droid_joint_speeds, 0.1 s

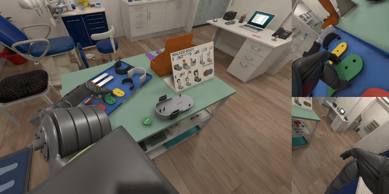R joints -50 74 64 120 78 -70 14, 407 -452 322, 0 0 -100, 100 2 0, 81, tips 13 -11 103, 20 89 104, 5 90 105, -9 33 55, -18 32 50. L joints 147 131 -146 66 90 -43 -49, 270 661 16, 0 0 -100, -99 -17 0, 54, tips 13 -6 105, 20 -73 105, 5 -73 105, -8 -34 48, -18 -34 44. Torso joints 849. Base. Head 48 49. Camera 103 58 676, 44 49 -76, 74 -67 0

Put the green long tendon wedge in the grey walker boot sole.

[0.00, 0.00, 0.00, 0.00, 0.00, 0.00, -0.01, 0.00, 0.000, 0.000, 0.000, 0.000, 0.000, 0.000, 0.000, 0.000, 0.000, 0.000, 0.000, 0.000, 0.000, 0.000, 0.000, -0.43, -0.09, 0.28, 0.54, -0.10, -0.08, 0.43, 0.52, 0.000, 0.000, 0.000, 0.000, 0.000, 0.000, 0.000, 0.000, 0.000, 0.000, 0.000, 0.000, 0.000, 0.000, 0.000, 0.000, 0.000, 0.000, 0.00, 0.00, 0.00]
